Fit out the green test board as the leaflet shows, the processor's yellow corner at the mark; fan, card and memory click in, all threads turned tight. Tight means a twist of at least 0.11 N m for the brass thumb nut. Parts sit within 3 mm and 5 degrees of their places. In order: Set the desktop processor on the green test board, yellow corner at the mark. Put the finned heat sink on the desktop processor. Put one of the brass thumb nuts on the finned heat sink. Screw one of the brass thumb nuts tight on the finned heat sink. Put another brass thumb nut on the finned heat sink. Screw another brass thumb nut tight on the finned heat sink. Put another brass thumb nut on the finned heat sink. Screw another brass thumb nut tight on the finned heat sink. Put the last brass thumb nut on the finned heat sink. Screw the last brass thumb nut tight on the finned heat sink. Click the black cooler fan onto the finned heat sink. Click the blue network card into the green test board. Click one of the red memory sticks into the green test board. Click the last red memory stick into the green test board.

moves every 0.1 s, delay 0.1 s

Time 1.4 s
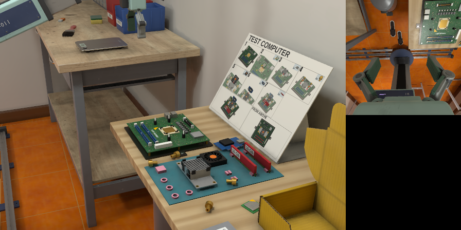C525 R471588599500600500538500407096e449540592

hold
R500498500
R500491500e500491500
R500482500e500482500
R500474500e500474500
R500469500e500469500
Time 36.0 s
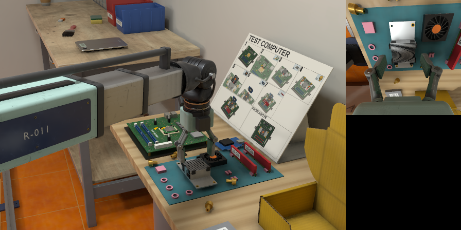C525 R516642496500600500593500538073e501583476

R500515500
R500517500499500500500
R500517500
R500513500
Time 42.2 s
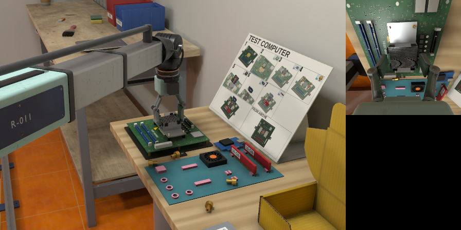C525 R498640554501600500592500538068e488582532

R520476467501486505500
R530489450502480507500
R536499440503475508500
R540505434504472509500
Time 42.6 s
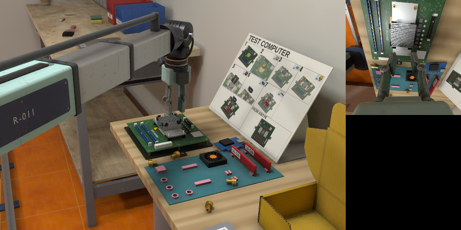C525 R506630541494600501584504555032e499573516

R541506432505472509500
R541506432506472509500
R541506432506472509500
R541509433507472508500
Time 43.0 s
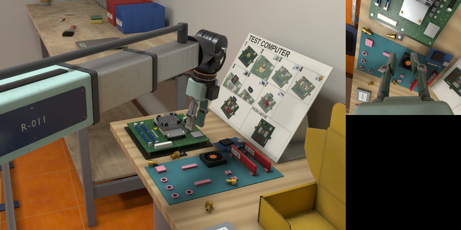C525 R520633517482598504559508580032e518576492

R540512434508473508500
R537518439508475507500
R532523446507478506500
R524524461505484504500
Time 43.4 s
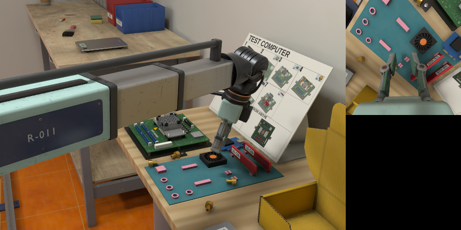C525 R534638494471596506530503595032e534582472

R515520476503490503500
R507512489502495501500
hold
hold
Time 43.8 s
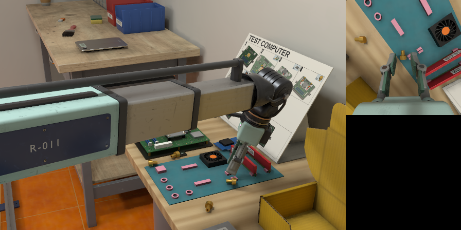C525 R539644486467594506518500598032e539587466

hold
R500502500499500500500
R500505500
R500510500
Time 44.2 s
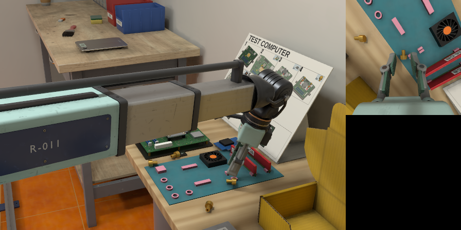C525 R539644486467594506518500598032e539587466

R500515500
R500517500
R500516500
R500512500500499500500
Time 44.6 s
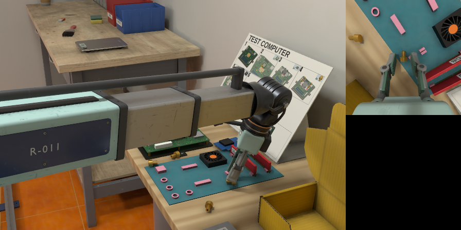C525 R539650486467594505518501598032e539593467

R500508500
hold
hold
R500500500500500500469
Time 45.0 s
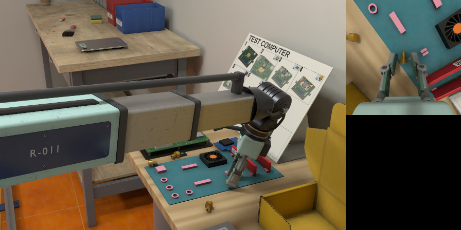C525 R539652486467594505517501599032e539594467

hold
hold
hold
hold
hold
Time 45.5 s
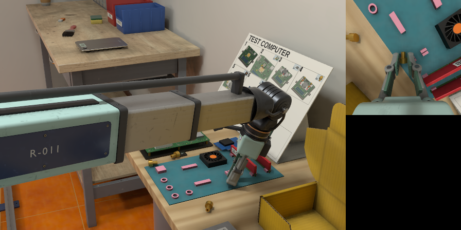C525 R539652486467594505517501599017e539594467

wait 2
R499494502
R496487505500500497500
R489477516499500492500
R480472528498500485500
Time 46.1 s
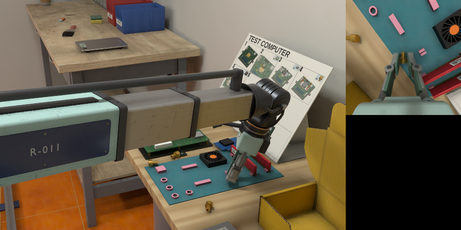C525 R538648488470595505517500599017e536590469

R471473542496500477500
R463478552496500471500
R459484559496499467500
R457488562496499466500
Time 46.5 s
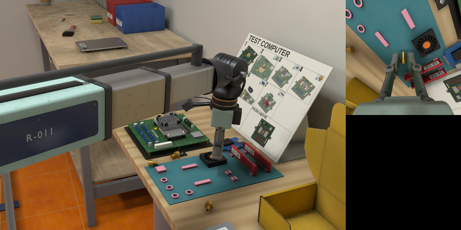C525 R528640502497600500517500599017e518582480

R457491563495499465500
R456492563495499465500
R456493563495499465500
R456494563496499465500
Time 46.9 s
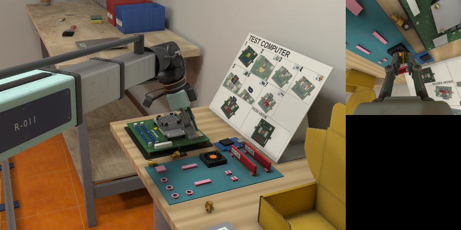C525 R511637527544590493515500599017e476583508

R456494563496499465500
R456493563495499465500
R456493562495500466500
R457493561495500466500
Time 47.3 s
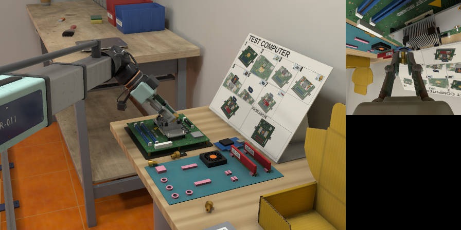C525 R495634549577563489514499599017e447595531

R462499553496500471500
R469505542496500476500
R481515526497500485500
R491521513
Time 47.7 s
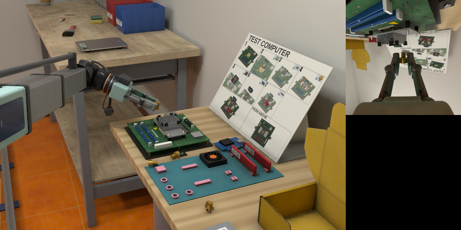C525 R483636566592536487514500599017e429610549

R497521504
R500516500
hold
R501505500
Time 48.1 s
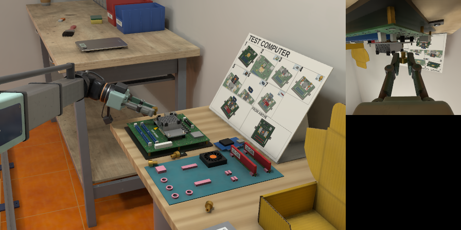C525 R483642567593534487514500599017e428616550

hold
hold
R500500500
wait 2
R500501499500499499500
R500504499
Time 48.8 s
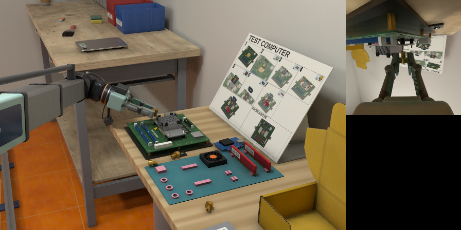C525 R483642567593534487514500599017e428616550

R500506499
R500506500
R500506500
R500505500
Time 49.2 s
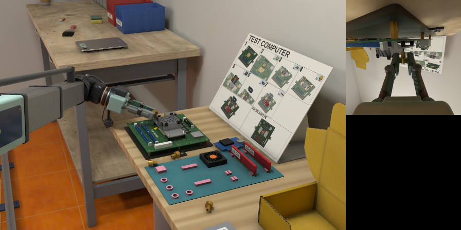C525 R483644566593533488513500599017e428618549

R500504500
hold
hold
R500502500500500501510
R500502500500500501506
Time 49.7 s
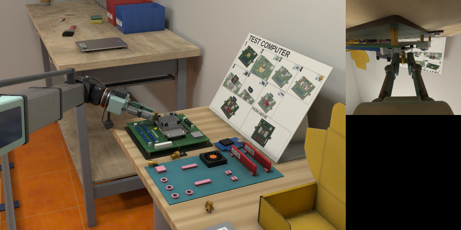C525 R483645567594533488513500599017e428620550

hold
hold
hold
hold
R500499500501500502500
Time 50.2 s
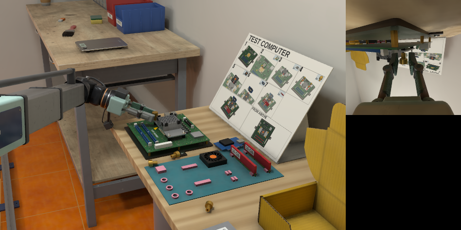C525 R483646566593534488513500599023e428620550

R500499500501500506500
R501497499502500513500
R502496499503500522500
R502495499504500529500
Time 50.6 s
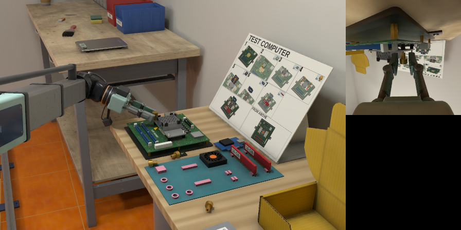C525 R483645566588547488513500599023e431612549

R502495500505500533500
R502495500505500535500
R503495500505500536500
R504495500505500536500
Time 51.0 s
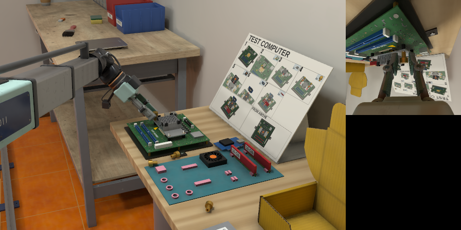C525 R484643566561579492514500599023e445595546

R505497500505500536500
R505498499505500536500
R505499499505500534500
R504499499504500530500
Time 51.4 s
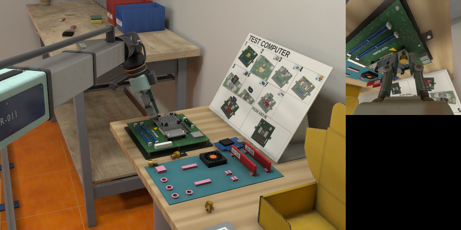C525 R485642566527596497514499599023e461586544

R503500500503500522500
R502500500501492514496
R501500500500478507500
R500500500500474503500
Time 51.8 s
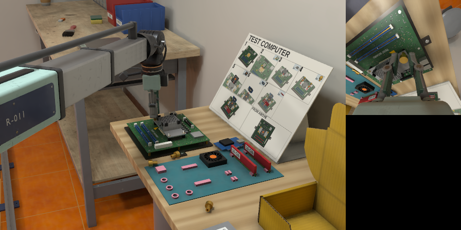C525 R486642566502600500509500600023e476583542

R500500500500481501500
R500500500500492500500
hold
hold
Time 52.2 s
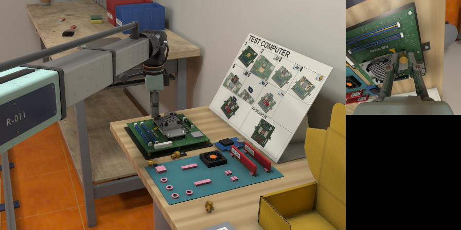C525 R486642566500600500488500599019e478583542

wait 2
R494500501
R489500502
R488500498
R493500495
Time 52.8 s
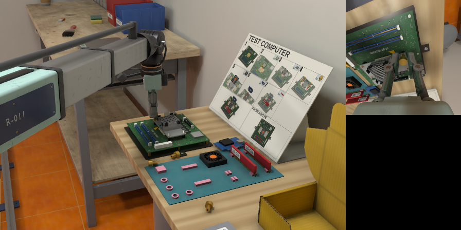C525 R484642566501600500488500599020e477583542

R511500497
R527500501
R527500505
R513500506
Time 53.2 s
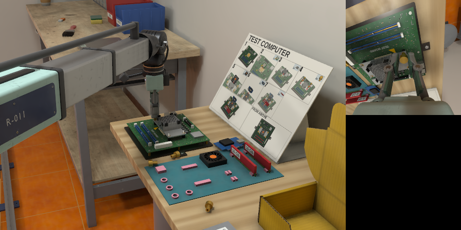C525 R489642566500600501488499599019e480583542

R489499503
R473500499
R473500495
R486500494
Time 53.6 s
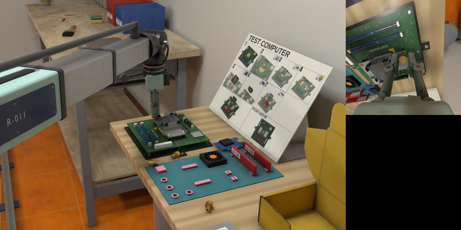C525 R485642566501600500488500599020e478583543

R511500497
R529500501
R528500505
R513500506
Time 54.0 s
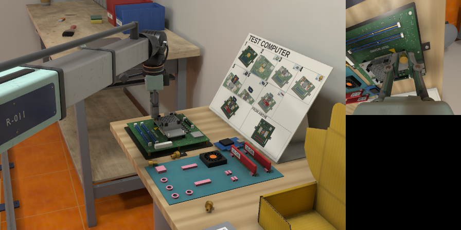C525 R488642566500600501488499599020e478583542

R489500503
R472500499
R472500495
R486500494
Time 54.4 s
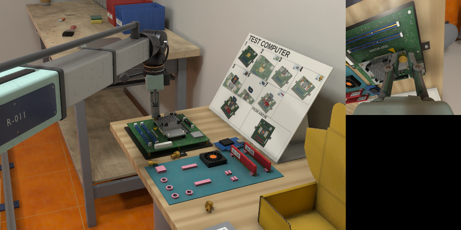C525 R485642566501600500488500599019e478583543

R511500497
R529500501
R528500505
R513500506
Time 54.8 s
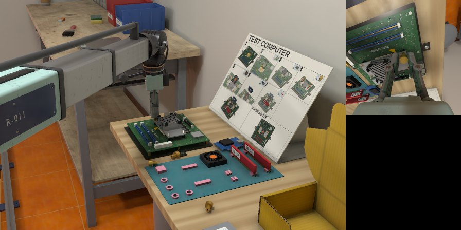C525 R489642566500600501488499599019e480583542

R489499503
R472500499
R473500495
R486500494
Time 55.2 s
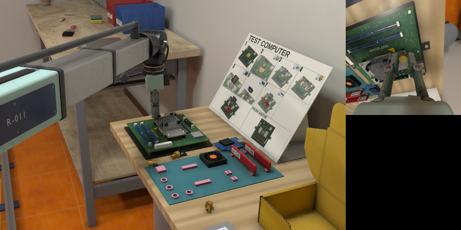C525 R484642566501600500488500599019e475583542

R511500497
R528500501
R528500505
R513500506
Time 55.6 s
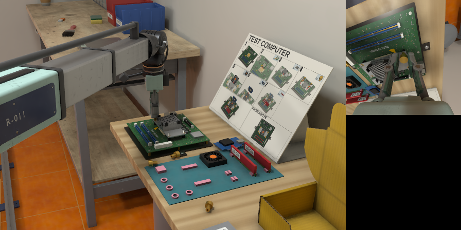C525 R488642566500600501488499599020e478583542

R489500503
R472500499
R473500495
R486500494
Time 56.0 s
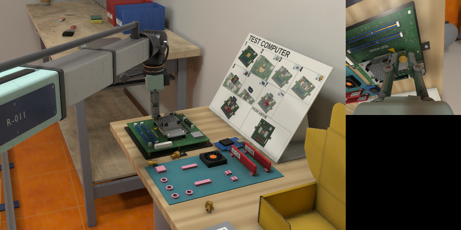C525 R484642566501600500488500599019e475583542

R511500497
R528500501
R528500505
R513500506
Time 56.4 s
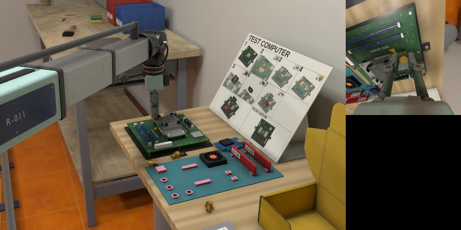C525 R488642566500600501488499599020e478583542

R489499503
R472500499
R472500495
R486500494
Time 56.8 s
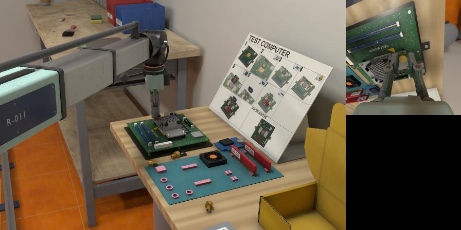C525 R484642566501600500488500599019e475583542

R511500497
R529500501
R528500505
R513500506
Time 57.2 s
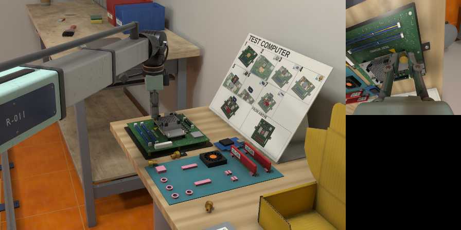C525 R488642566500600501488499599020e478583542

R489499503
R472500499
R473500495
R486500494
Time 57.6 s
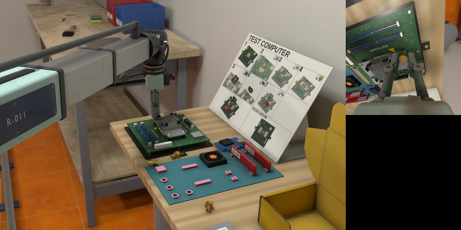C525 R484642566501600500488500599019e475583542

R511500497
R528500501
R528500505
R513500506
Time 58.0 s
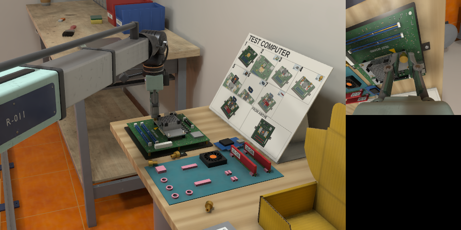C525 R488642566500600501488499599020e478583542

R489500503
R472500499
R472500495
R486500494
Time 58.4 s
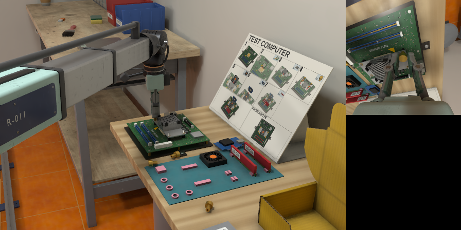C525 R484642566501600500488500599019e476583542

R511500496
R528500501
R528500505
R514500506
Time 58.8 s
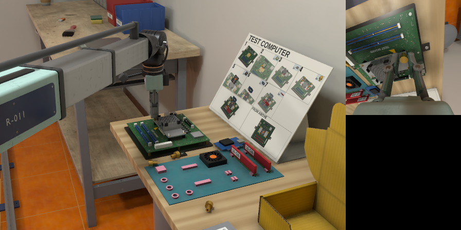C525 R489642566500600501487499599019e480583542

R490500503
R473500499
R475500495
R489500494
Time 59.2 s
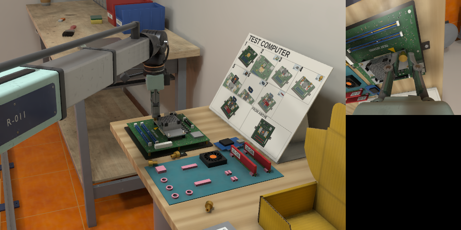C525 R484642566500600500488500599019e476583542

R504500498
R511500501
R510500502
R506500501
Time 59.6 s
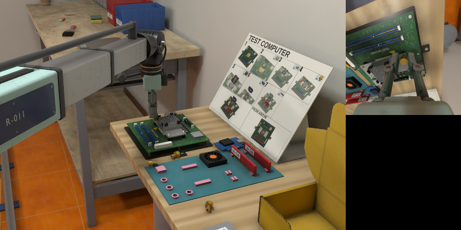C525 R485642566500600500488500599019e476583542

hold
hold
hold
R500500500500500500481
hold
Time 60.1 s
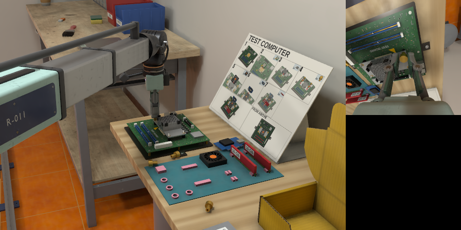C525 R487642566500600500488500599019e478583542

hold
hold
R500500500500512500500
R500500500500535500500
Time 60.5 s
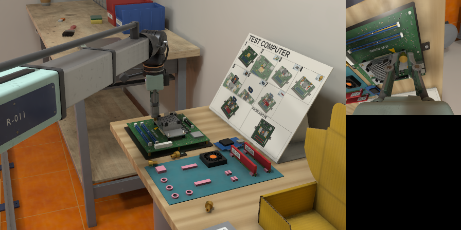C525 R486642566500600501488500599017e478583542

R500500500500555500500
R500500500500565500500
R500500500500568500500
R500500499500568500500
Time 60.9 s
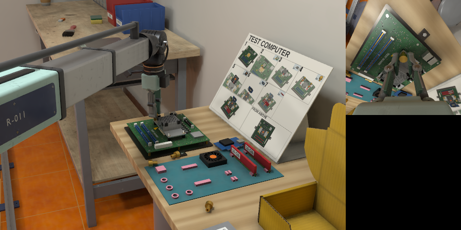C525 R486642566501600500550499587017e478583542

R500500499500568500500
R500500499500568500500
R499500500500556500500
R499500500500534500500
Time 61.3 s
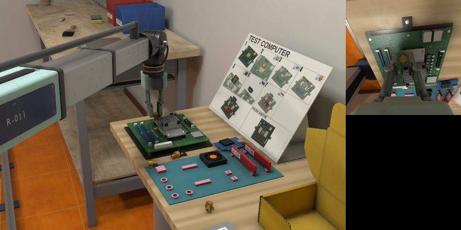C525 R487642566501600500597499523017e478583542

hold
R500500500500504501500
hold
hold
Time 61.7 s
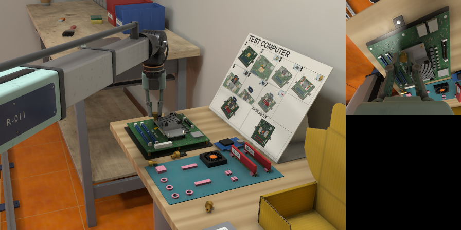C525 R487642566501600500600499503017e478583543

hold
R499500500500500500510
R499500500500500500506
hold
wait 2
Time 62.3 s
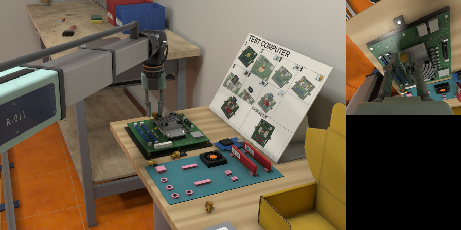C525 R486642566501600500600499503023e478583543

hold
R501494500
R501489498500498499500
R500484491500493496500
R499483482500485492508
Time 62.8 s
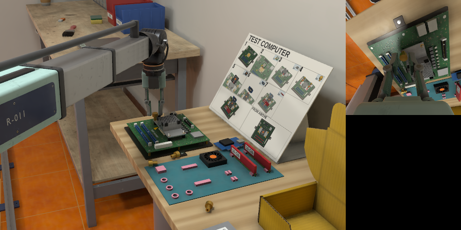C525 R487640566501600500600499504023e477580542

R499488469500475486500
R499495459498466481500
R499500453496461477500
R499502451493459476500
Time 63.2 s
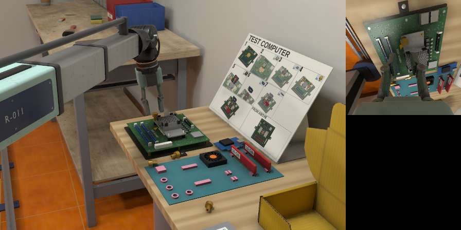C525 R486636554519598502592482535031e466579527

R498503450490460475500
R498503450487461474500
R498503450484462474500
R498504451482463474500
